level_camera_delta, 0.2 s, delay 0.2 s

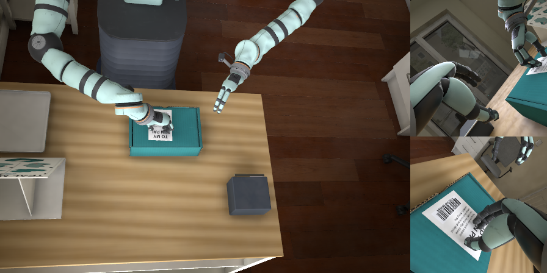R 70 1133 546, -1 100 -1, 100 1 6, 27, tips 12 20 105, 18 59 105, 3 59 105. L 254 1059 608, -25 76 -60, 32 65 69, 59, tips 13 -3 105, 18 -75 105, 3 -75 106. Base. Camera 1221, 18 89 42, 98 -19 0

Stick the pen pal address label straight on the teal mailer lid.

R522504506500500500499t500500500i500500501m500500500 L552491486510521497501t500499500i500500500m500499500 B500500500
